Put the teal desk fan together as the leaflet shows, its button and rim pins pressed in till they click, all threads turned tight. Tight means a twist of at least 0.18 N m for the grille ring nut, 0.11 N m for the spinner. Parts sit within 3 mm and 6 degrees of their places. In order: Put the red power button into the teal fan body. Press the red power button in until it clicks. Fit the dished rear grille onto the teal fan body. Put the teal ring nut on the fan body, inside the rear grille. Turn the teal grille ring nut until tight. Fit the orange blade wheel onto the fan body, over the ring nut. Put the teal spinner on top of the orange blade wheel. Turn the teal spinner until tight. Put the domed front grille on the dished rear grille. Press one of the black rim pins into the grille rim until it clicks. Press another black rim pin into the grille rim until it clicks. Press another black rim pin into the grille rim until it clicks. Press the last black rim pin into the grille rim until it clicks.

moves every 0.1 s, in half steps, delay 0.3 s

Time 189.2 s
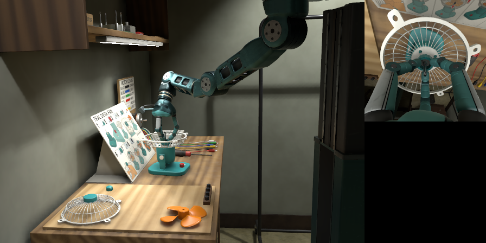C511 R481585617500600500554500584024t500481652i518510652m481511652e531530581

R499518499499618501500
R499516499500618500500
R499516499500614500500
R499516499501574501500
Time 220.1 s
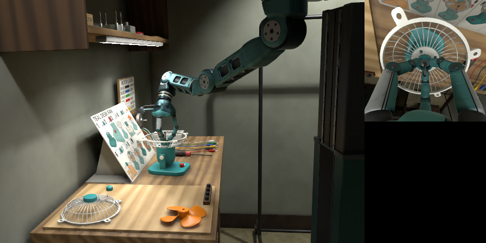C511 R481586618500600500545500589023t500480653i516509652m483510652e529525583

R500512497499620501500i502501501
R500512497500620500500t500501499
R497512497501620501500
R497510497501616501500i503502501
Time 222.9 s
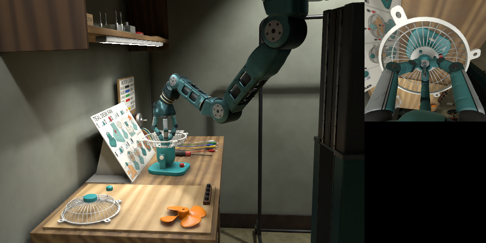C511 R481586618500600499592499460021t500482652i517510652m484509652e539550565

Rm497502501
R497506500t500496501
R499496499500498500500
R499492499500468500500t500495501i502501501m498501501
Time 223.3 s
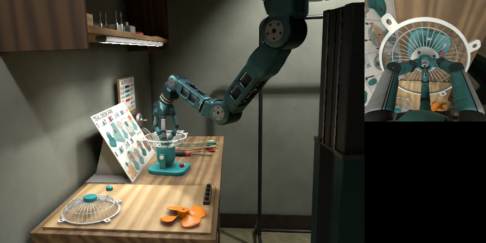C511 R481586618500600500583500444021t500482652i517510652m483510652e539551563

R500492500500424500500t500501500i500500501m500500501
R501496501499396501500i499500500m501499500
R501498501499386501500t500502499m502499499
R499498501500384500500
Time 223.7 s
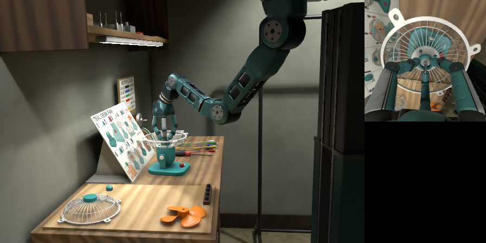C511 R481585617501600500592499460027t500478653i518511653m481511653e539551564

R497500503500384500500
R497500503499386501500
R499498501499388501500
R501504499499416501500
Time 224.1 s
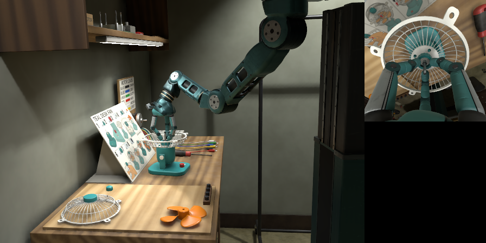C511 R481585617501600500590499544024t500480652i518510653m483510652e537543573

R500514497500460500500
R500518500500516500500
R500514500500568500500
R501512499500600500500
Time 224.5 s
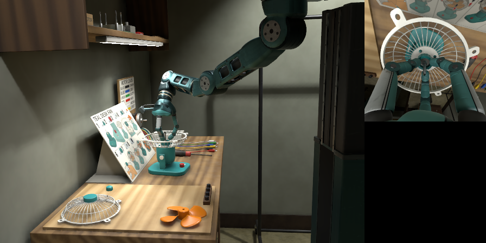C511 R481585618500600500541500591024t500480652i518510653m483510652e530527582

R503512497499614499500
R502512496499618499500i502501501m499500501
R500512497500620500500
R500512497499620501500i503502501
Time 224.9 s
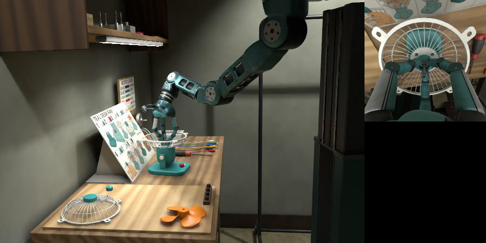C511 R481586618500600501581500559022t500480652i516509652m483510652e534536578

R499512496500620503500
R497506497501596501500i503502502m499501502
R496496498501548501500i503502502m498501502
R497490500501492501500
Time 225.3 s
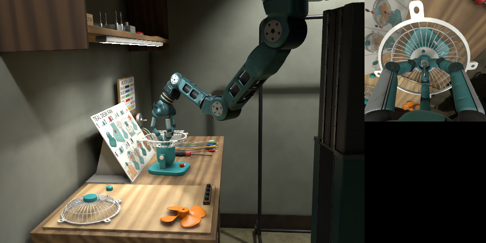C511 R481586618501600500599499485022t500480652i516509652m484509652e539548568

R500492500500436500500i501500500
R501496501500400500500i499499499m500500499
R501498501499388501500
R500498500499384501500
